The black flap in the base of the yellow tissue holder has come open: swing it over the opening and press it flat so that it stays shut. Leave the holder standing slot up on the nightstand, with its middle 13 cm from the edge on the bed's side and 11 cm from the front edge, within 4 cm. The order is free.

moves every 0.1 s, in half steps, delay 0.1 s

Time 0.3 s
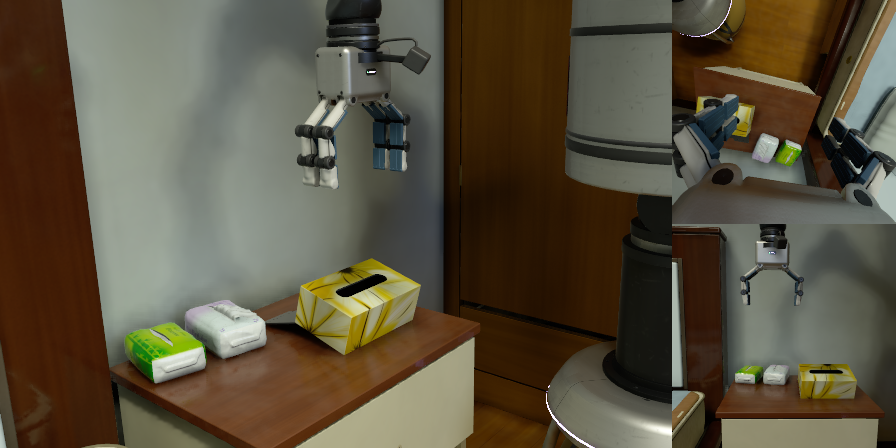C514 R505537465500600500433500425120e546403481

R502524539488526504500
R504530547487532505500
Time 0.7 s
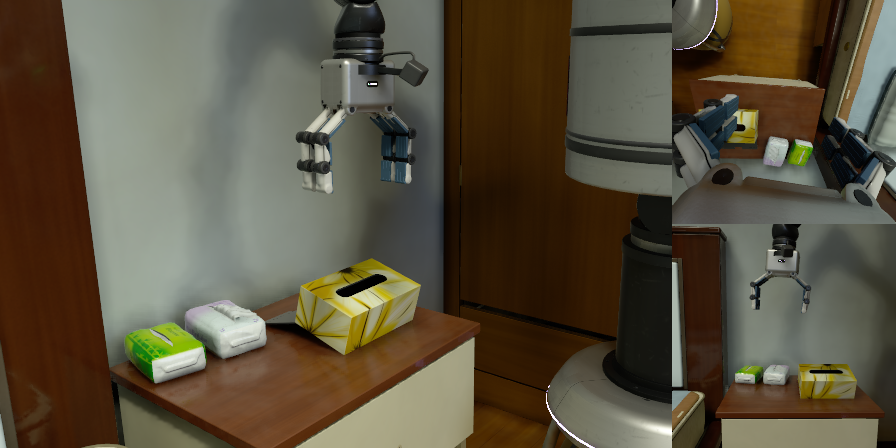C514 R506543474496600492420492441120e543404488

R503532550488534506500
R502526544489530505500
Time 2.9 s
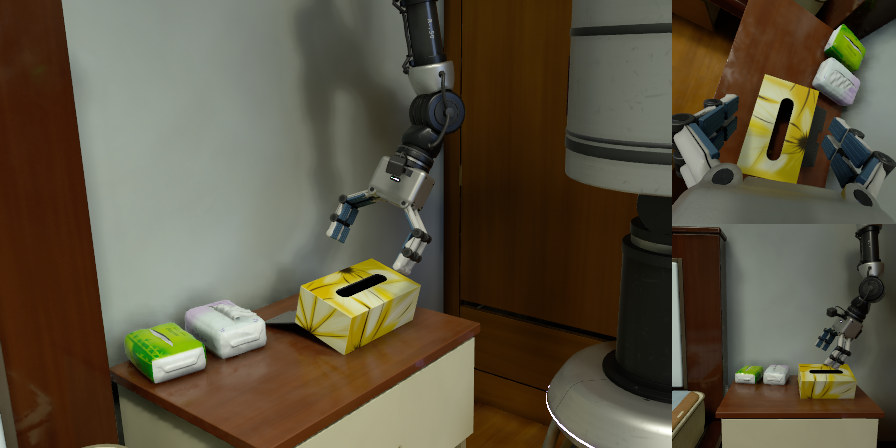C514 R508581522451584476425474561120e537445538

R497528508498508501500
hold
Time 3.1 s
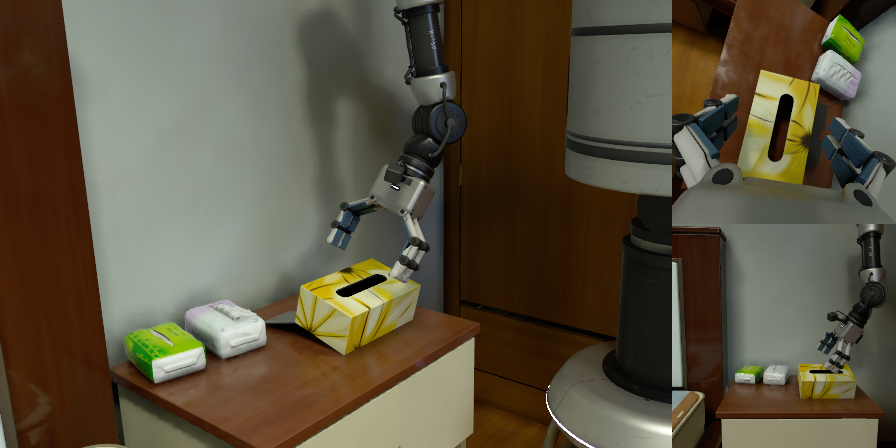C514 R508584523450584477428474564120e537448539

hold
hold
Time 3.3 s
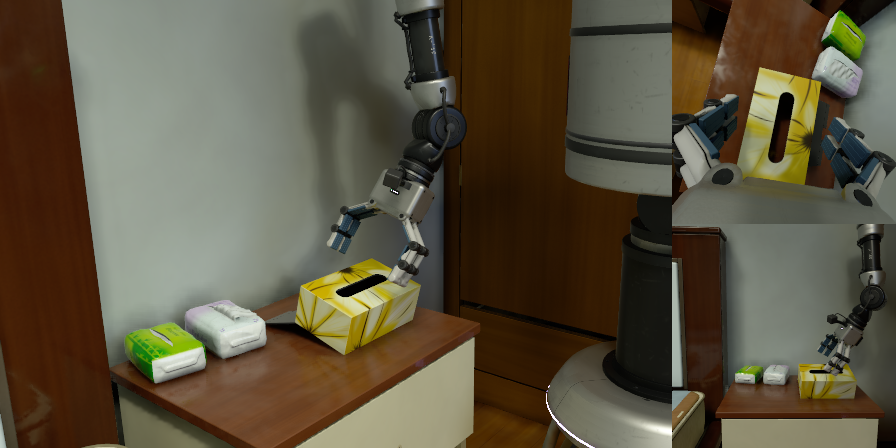C514 R508584523450584477428474564120e537449539

hold
R496518505
R493536508500498500500
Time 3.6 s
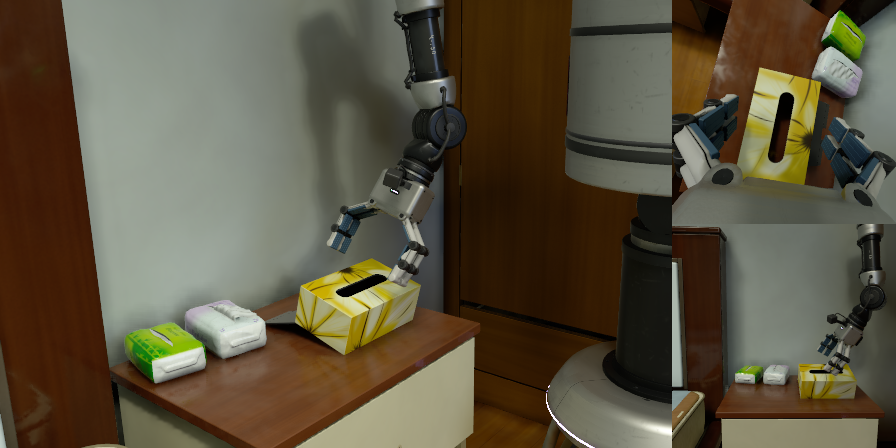C514 R508584523450584478428474564120e537449539

R490550512
R489552510
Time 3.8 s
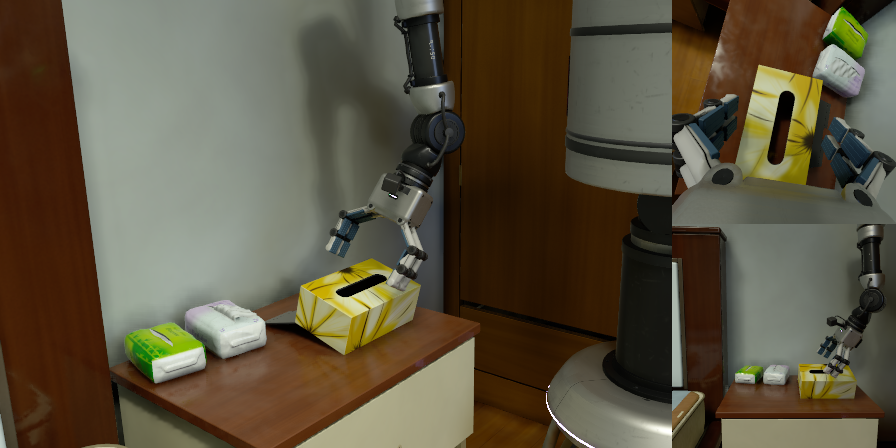C514 R507589524450584477427474564120e538454539

R489552510
R491550509
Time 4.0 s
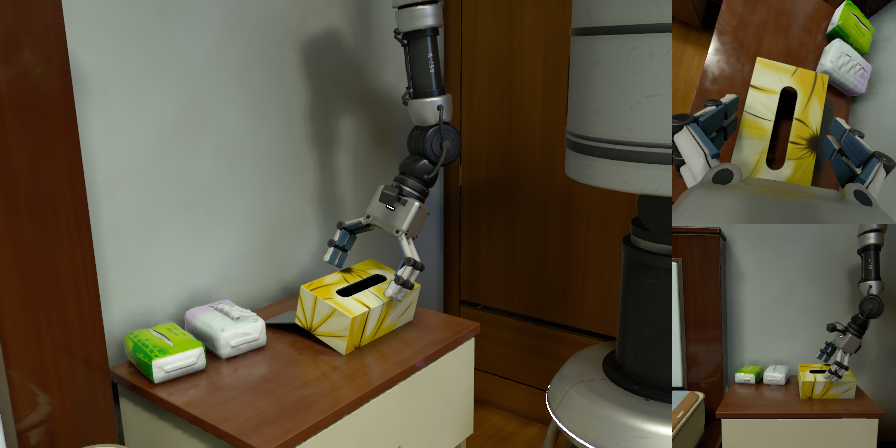C514 R506594525450584477427474563120e539460539

R491540509
R496530505500500500488
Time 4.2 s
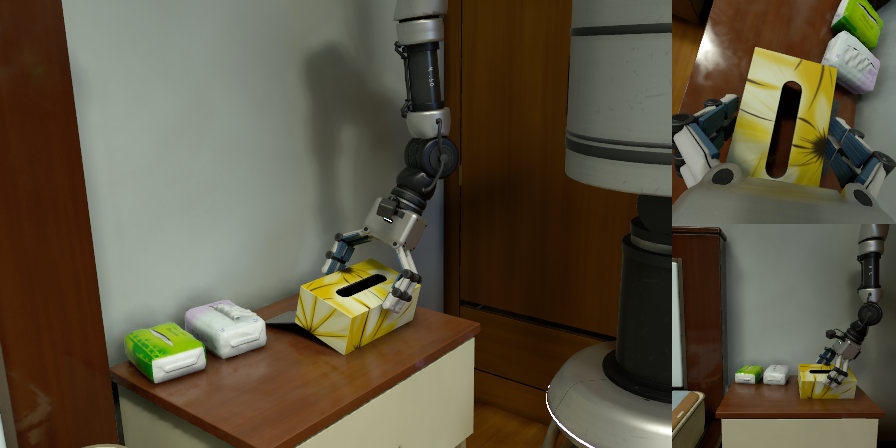C514 R505599526450584477427474563120e540464540

R497516504
R499508503
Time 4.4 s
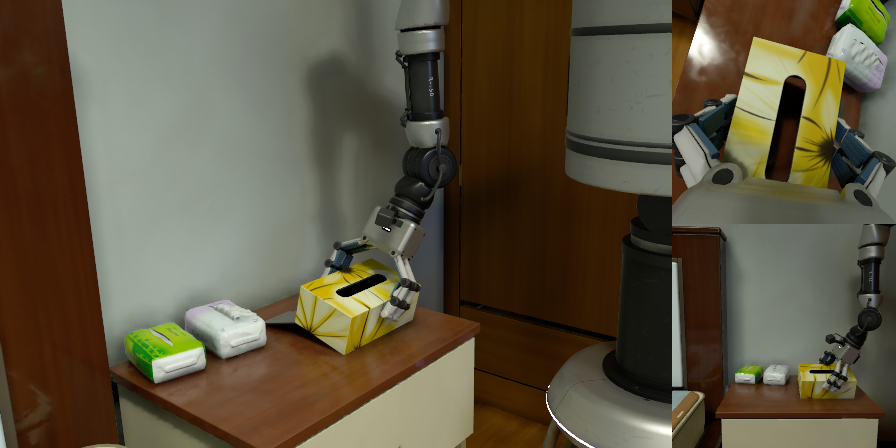C514 R504602526450584477427474563119e541466540

hold
hold
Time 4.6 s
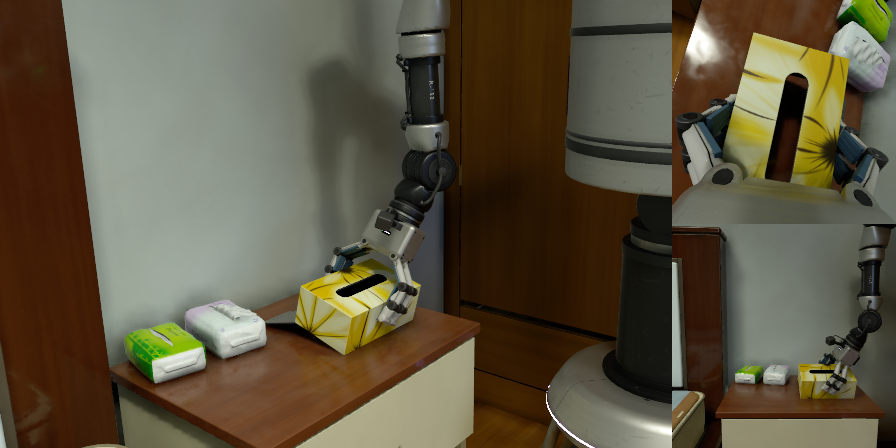C514 R504602527450584477427474563112e541467540

hold
R500500500500502500495
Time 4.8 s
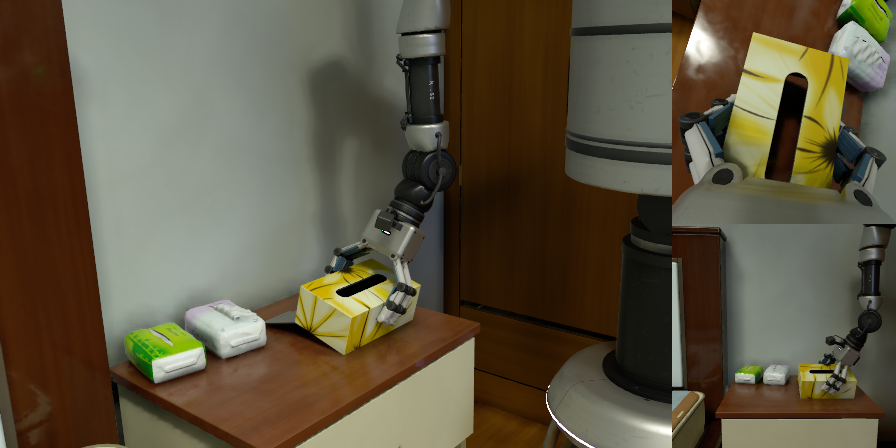C514 R504602527450584477427474563112e541467540

hold
hold
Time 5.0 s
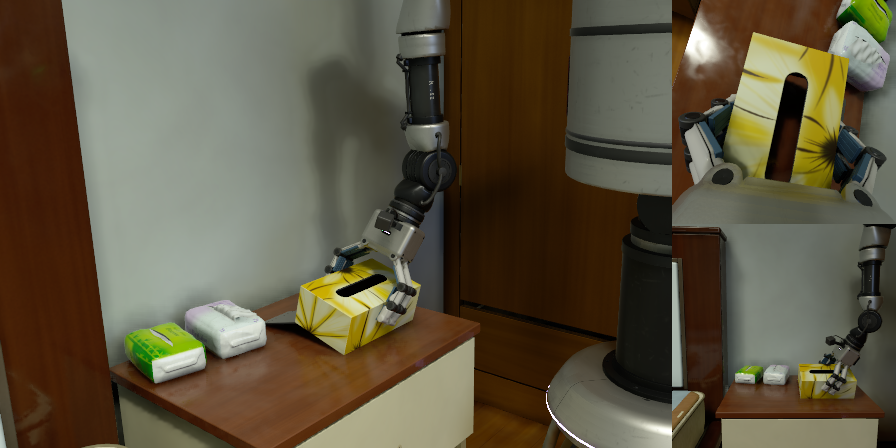C514 R505602527450584477427474564112e541466540

R499478498
R498452496
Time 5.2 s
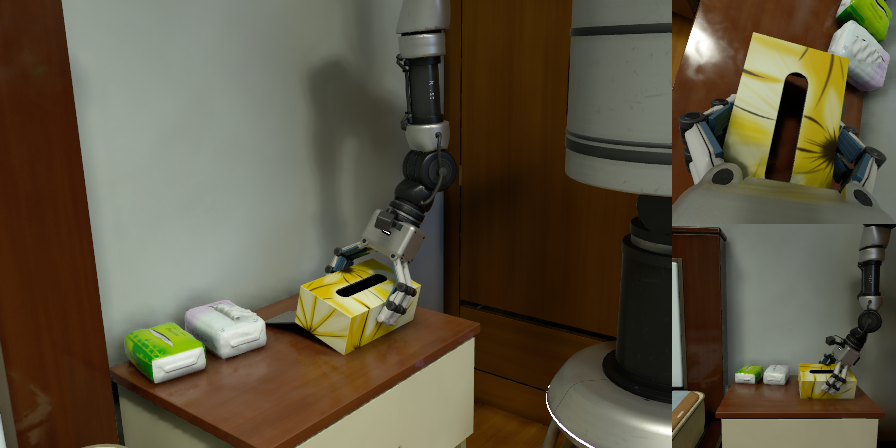C514 R505601526450584477428474564112e541465540

R494422488
R494408476499498498500
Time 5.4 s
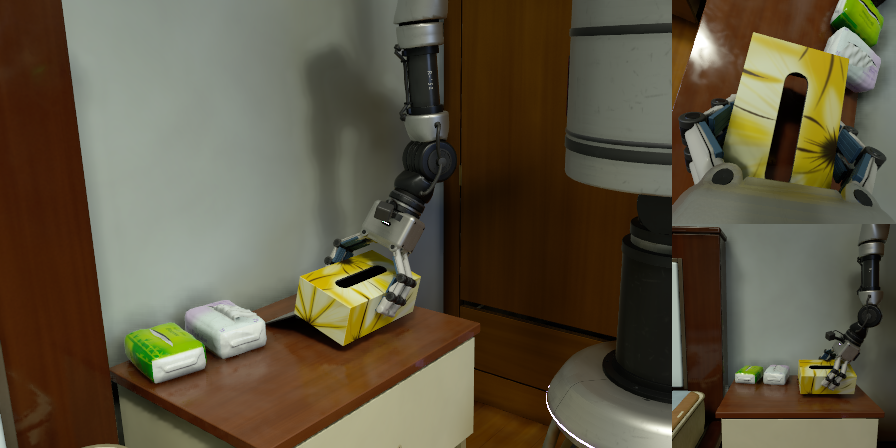C514 R504594526450584477428474564112e539458539

R490408449496498493500
R485420422493498490500
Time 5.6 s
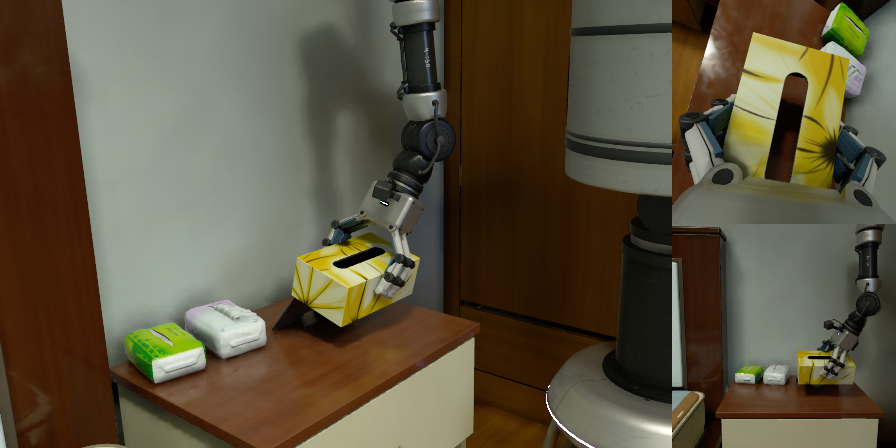C514 R503585522451584476427476564112e536449536

R477444399488500486500
R474464388483500484500
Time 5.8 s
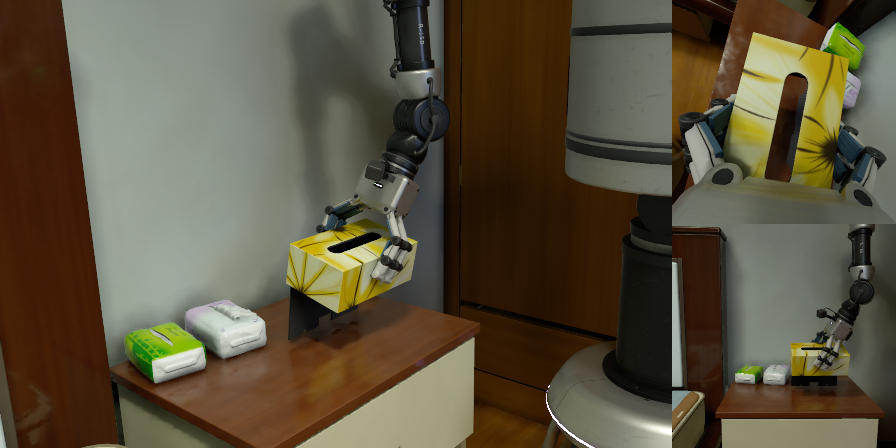C514 R501579512455585474426481565112e534442529

R471478382480500479500
R471486382479498477500
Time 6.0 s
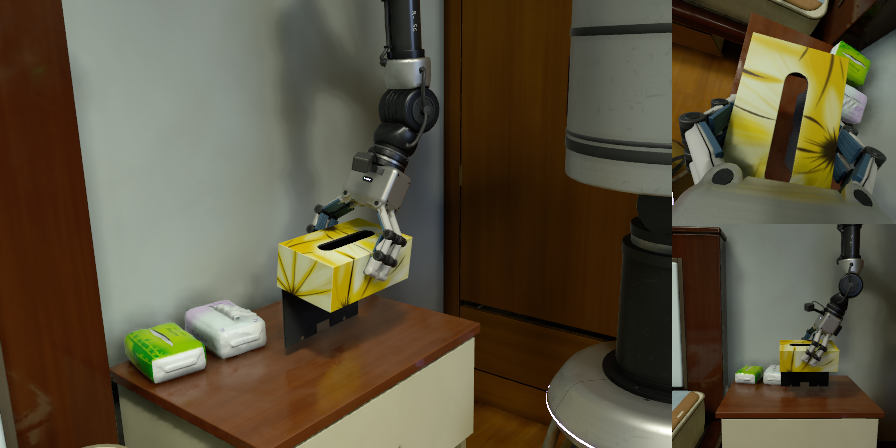C514 R499576501461586468426491566112e533439520

R468488381478498475500
R470492385478500475500
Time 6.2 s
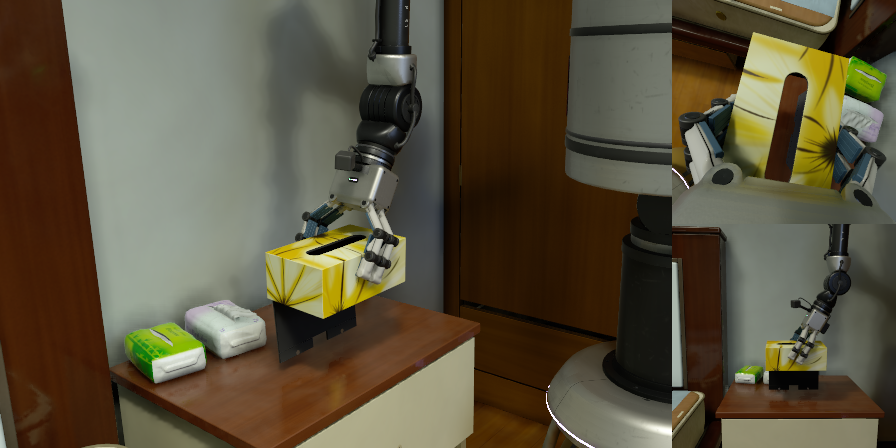C514 R495575489469587461425502566112e532439513

R472496397480500479500
R476500409483500484500
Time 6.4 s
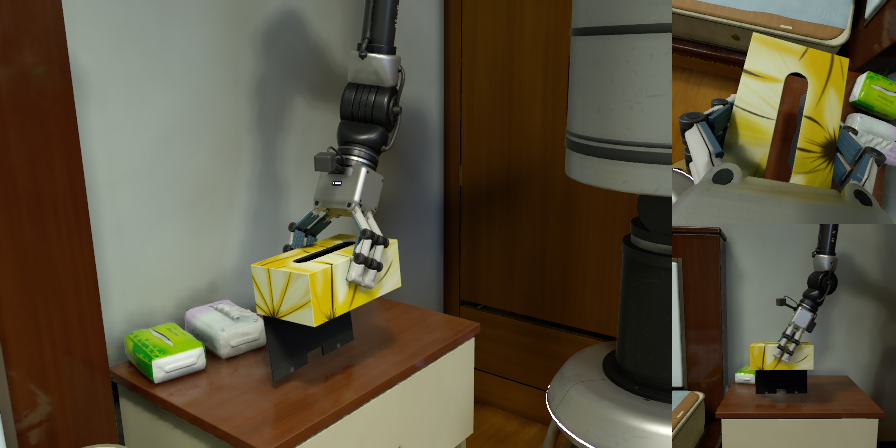C514 R492575478476586456426513566112e532441507

R480504427488500490500
R486504447492500493500
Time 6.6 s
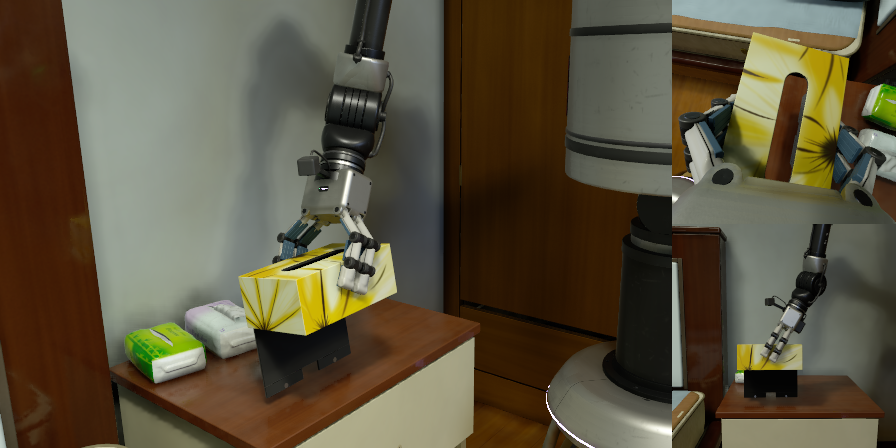C514 R490575471479585452426519565112e532443503

R492502472
R497500490
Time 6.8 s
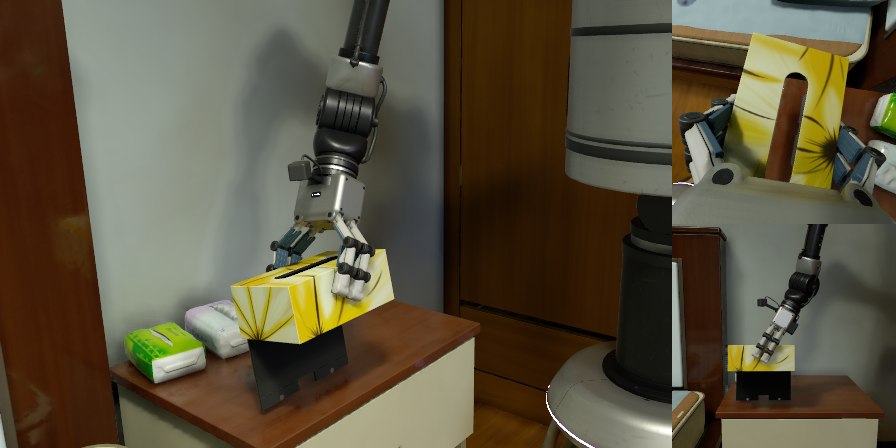C514 R489576467481585451427521565112e532445502

hold
hold
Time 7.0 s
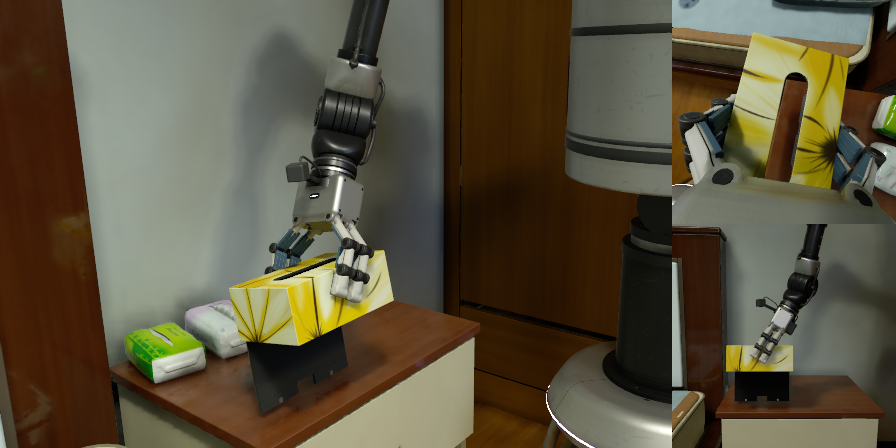C514 R489576467481585450427521564112e532445501

hold
R487506514
R471514526501500502500
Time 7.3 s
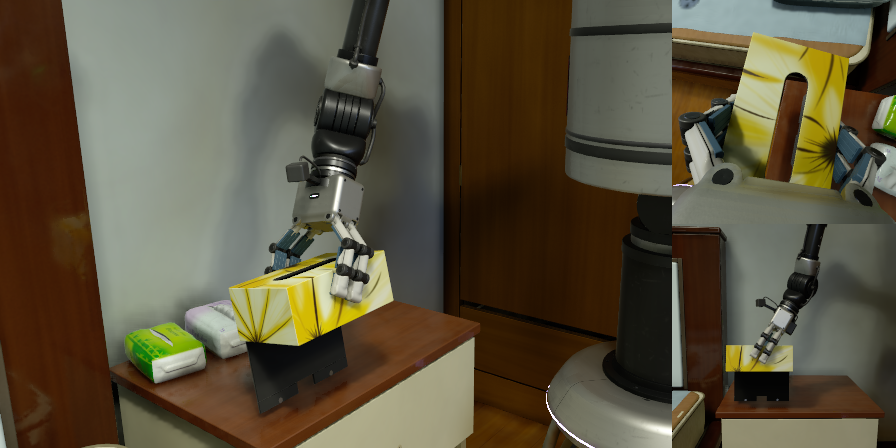C514 R489576467481585450426521564112e532446502

R460526536505500504500
R457536538506500508500
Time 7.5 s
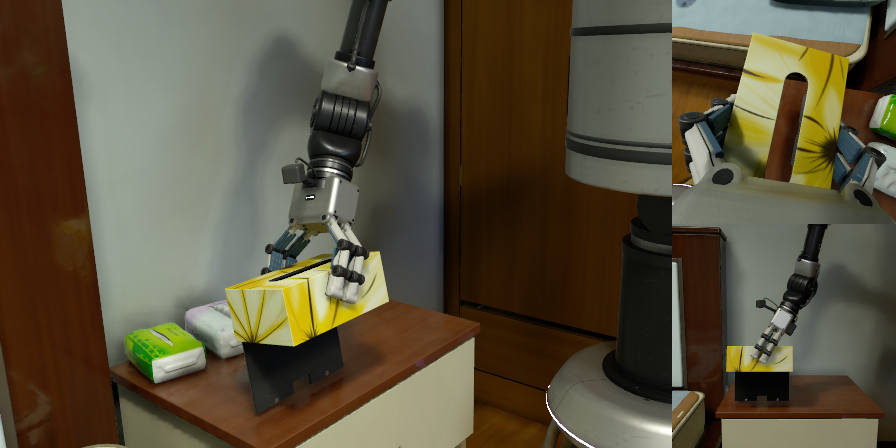C514 R486578470480585451426521564112e532449504

R458548535510500511500
R459560534512502514500
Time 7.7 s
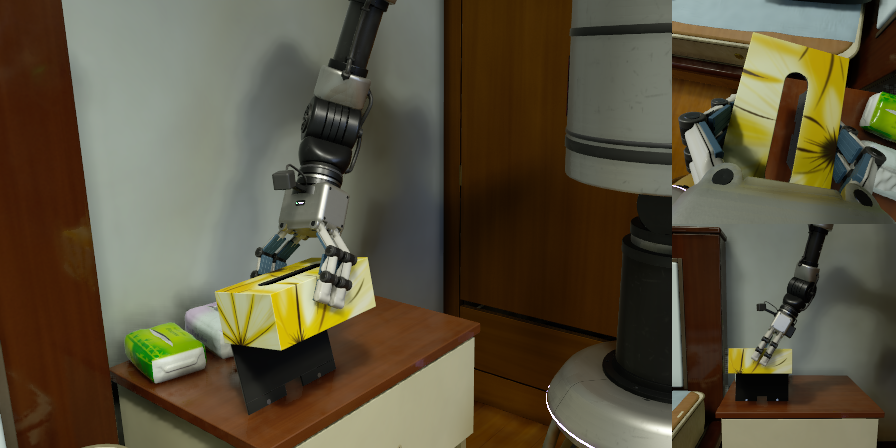C514 R481581474478585453426517565112e533455506

R467566528513502516500
R477570521513500516500
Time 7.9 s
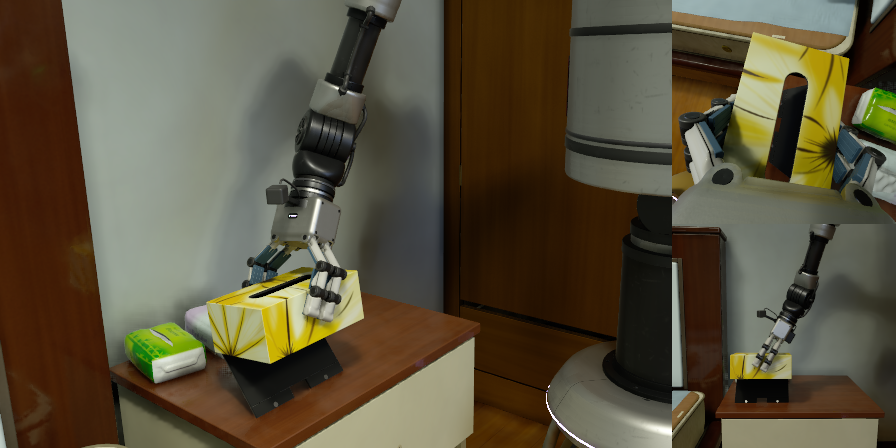C514 R478588477474586456425511566112e534462506

R486566512511500512500
R492560506509500509500
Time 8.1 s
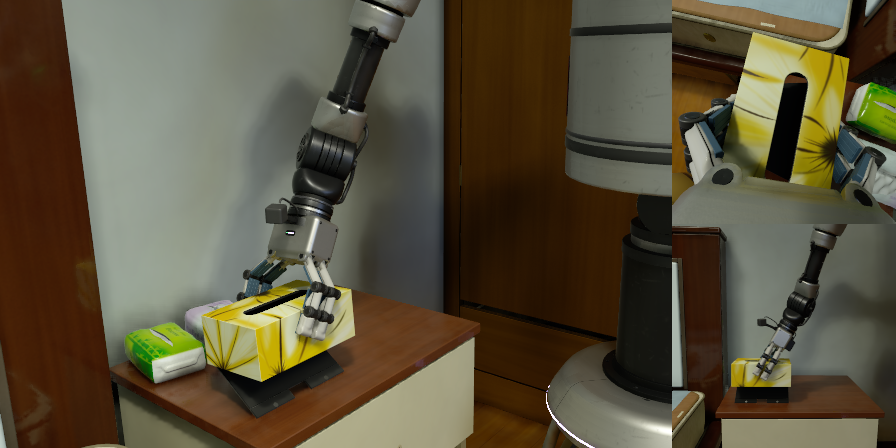C514 R476595479470586460425504566112e536470506

R496550505
R499544503
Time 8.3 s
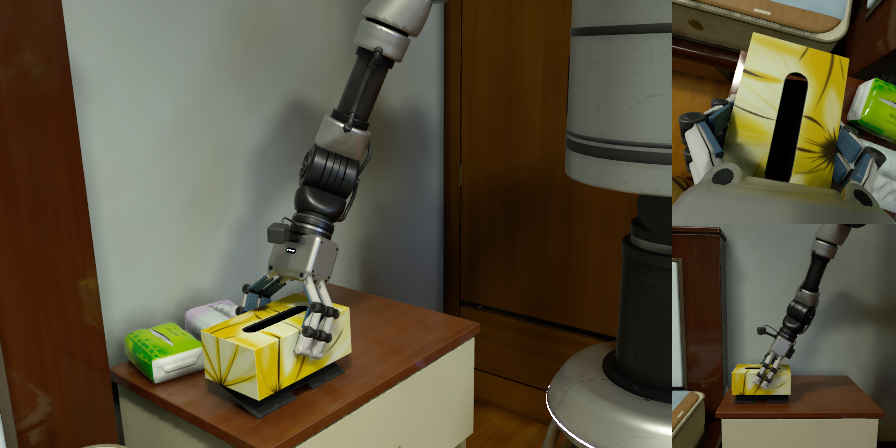C514 R475600479468587462425501566112e539476506

R498534501501502502500
R500524500
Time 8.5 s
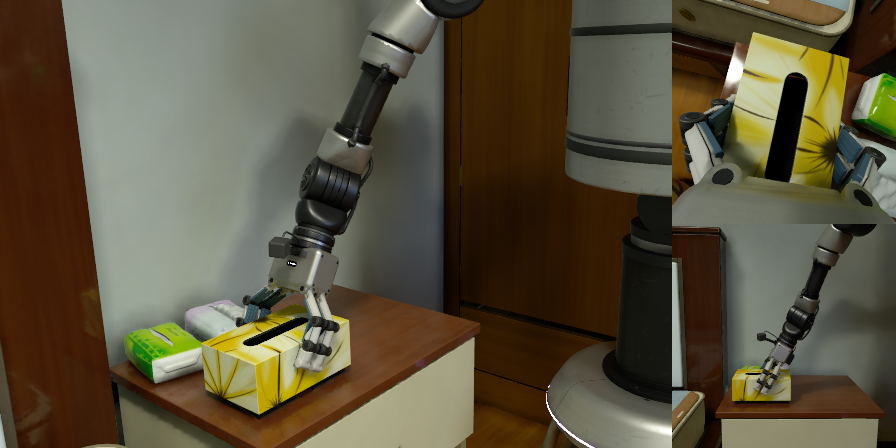C514 R475604480468587462425501566112e541481506

R500512500
hold
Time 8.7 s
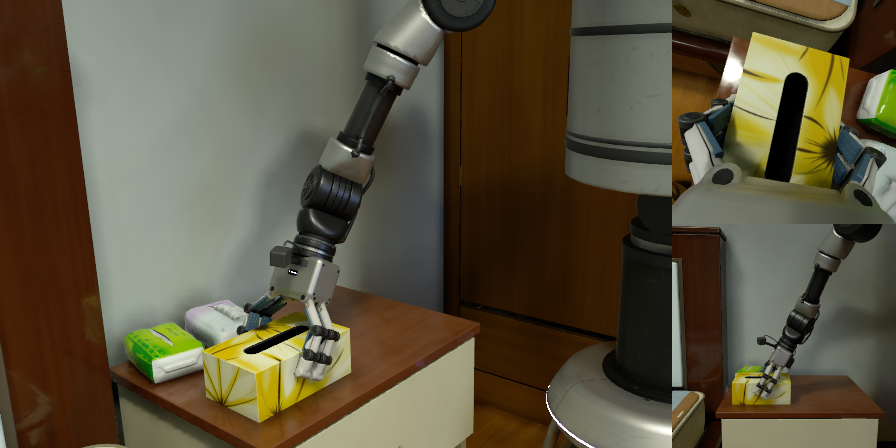C514 R475606479467586462425500566112e542482506

hold
R501510502502500499510
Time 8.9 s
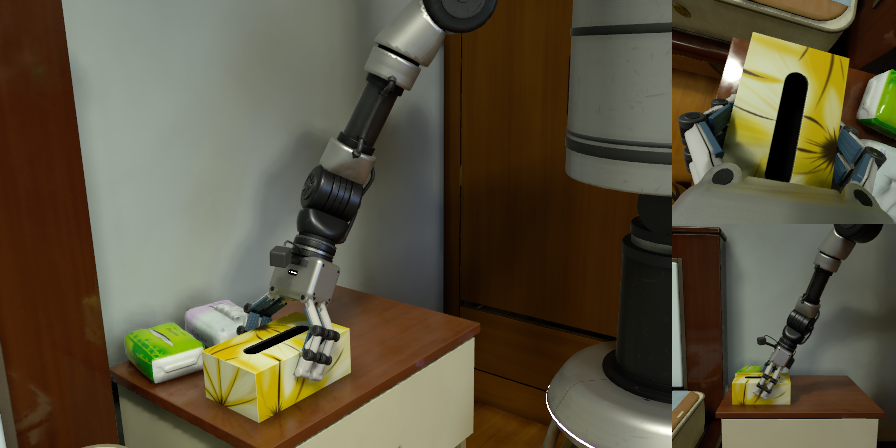C514 R475606479467586462425500566112e542482506

hold
hold
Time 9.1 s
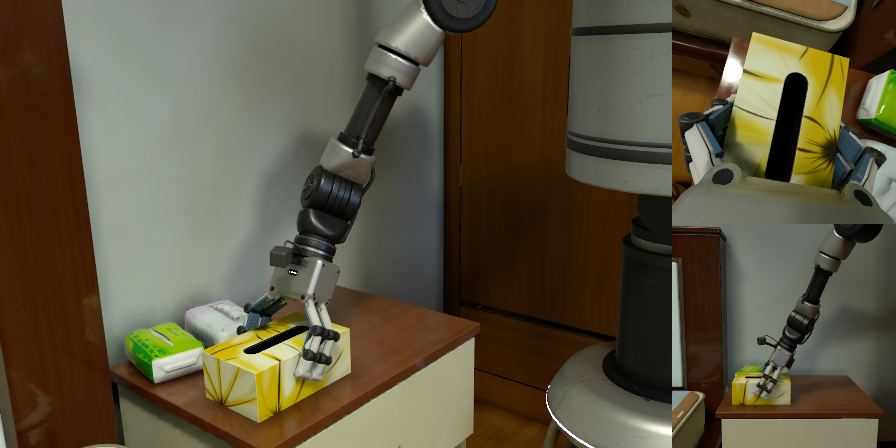C514 R475607480467587462425500566114e543483506

hold
R500494500
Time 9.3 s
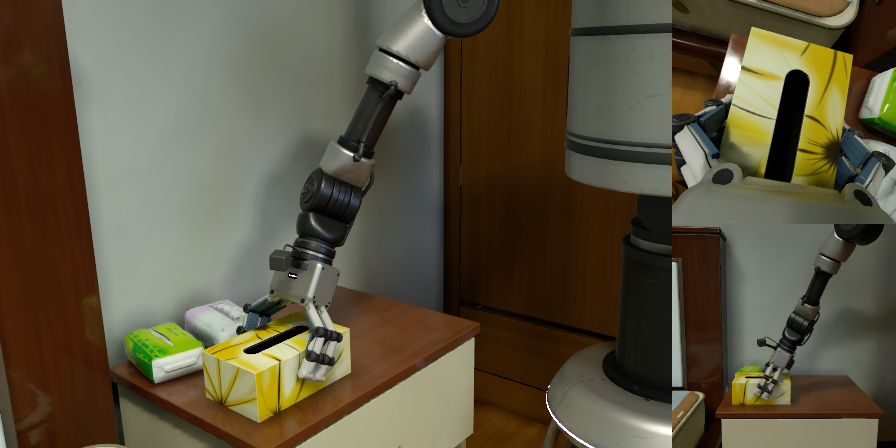C514 R475607480467587463425500566120e543484506

R501474502
R505446506
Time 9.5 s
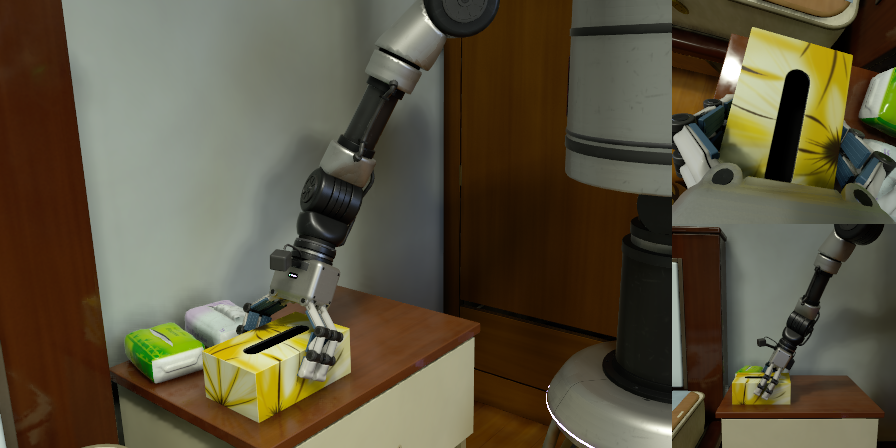C514 R475606480467587463425500566120e541481506

R508420512
R514408515
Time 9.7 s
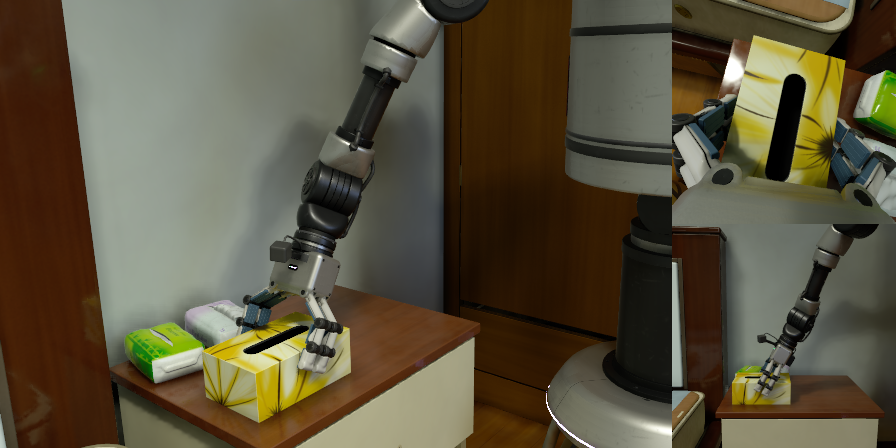C514 R475600480467587463425500566120e537471506

R519404519
R523408522
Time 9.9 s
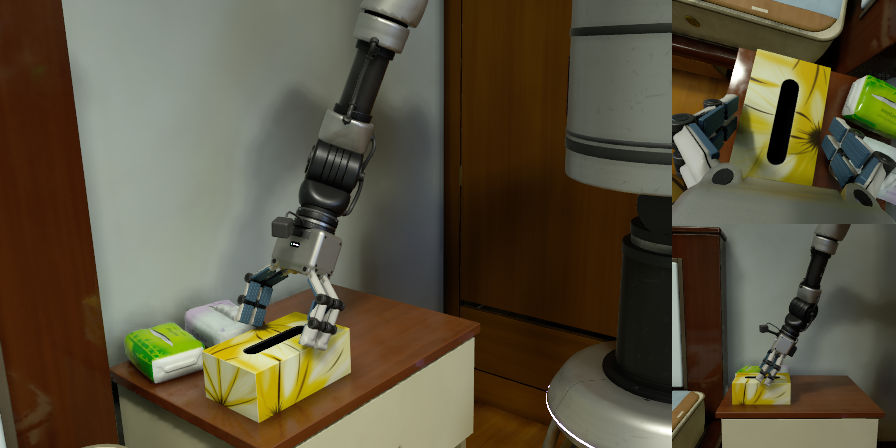C514 R477591482467587463425500566120e534459507

R520420521
R518436518
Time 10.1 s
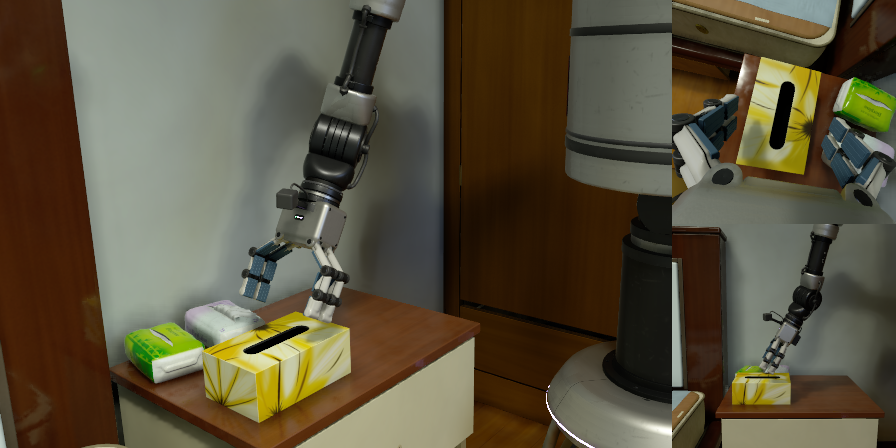C514 R479582484467587463425500566120e532449509

R512462510
hold
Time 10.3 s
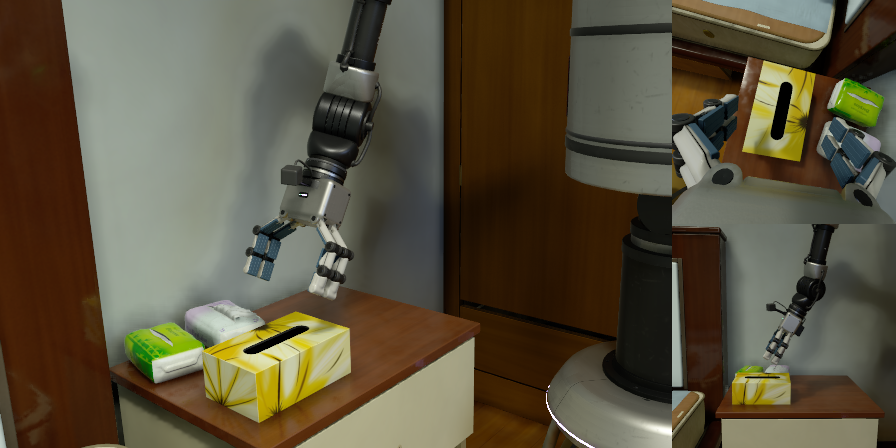C514 R480576486467587463425500566120e532444510

hold
hold
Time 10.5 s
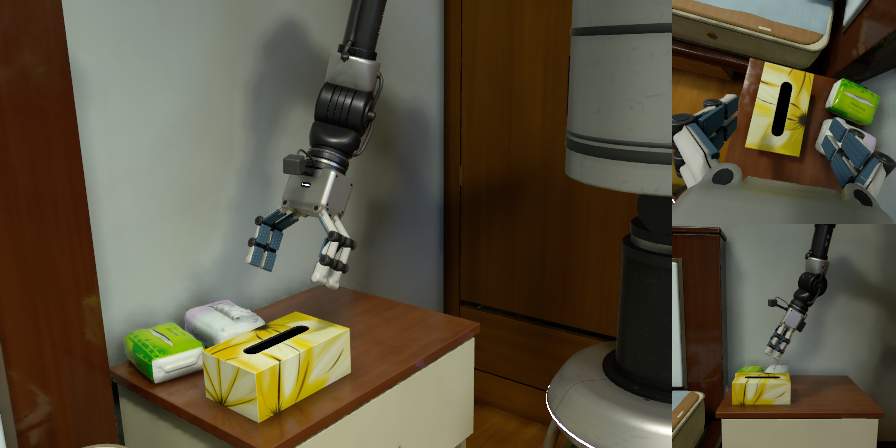C514 R481575486467587463425500566120e532443510

hold
hold
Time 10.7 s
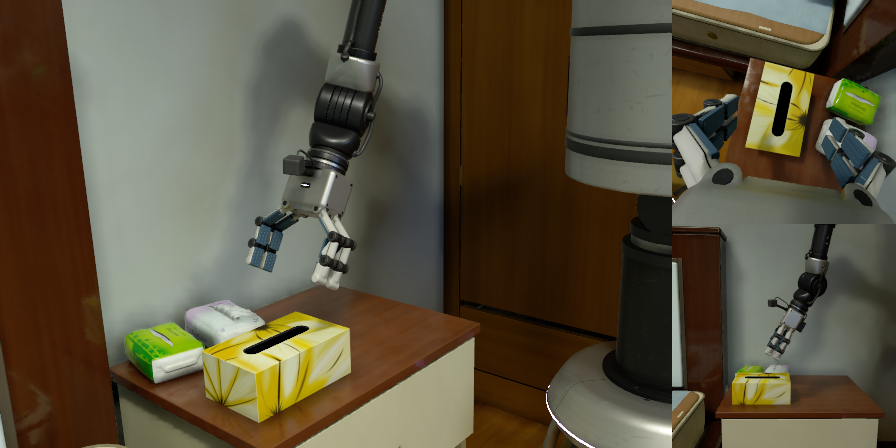C514 R481575486467587463425500566120e532443510

hold
hold
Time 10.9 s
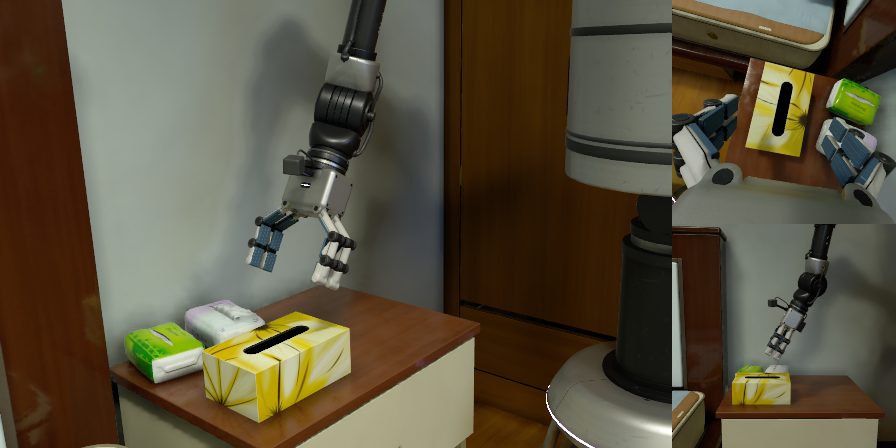C514 R481576486467587463425500566120e532443510

hold
hold
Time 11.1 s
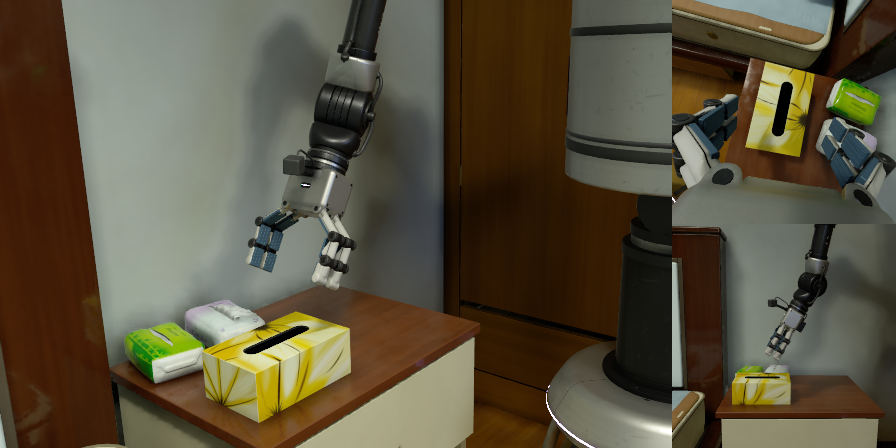C514 R481576486467587463425500566120e532443510

hold
hold
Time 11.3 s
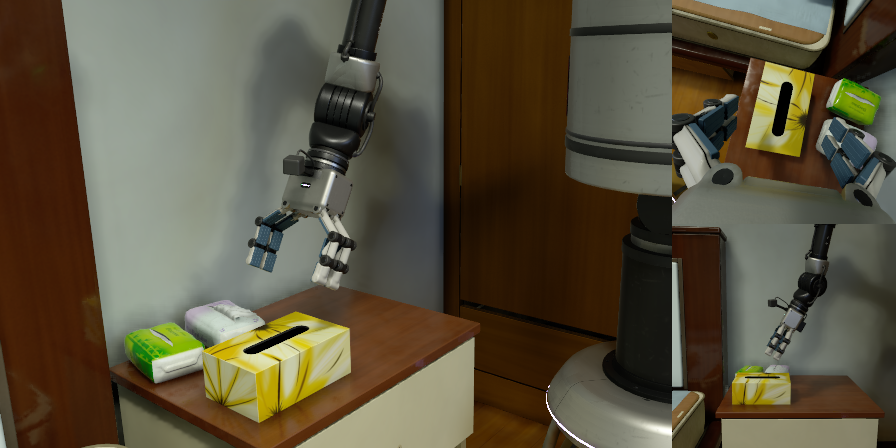C514 R481576486467587463425500566120e532443510

done
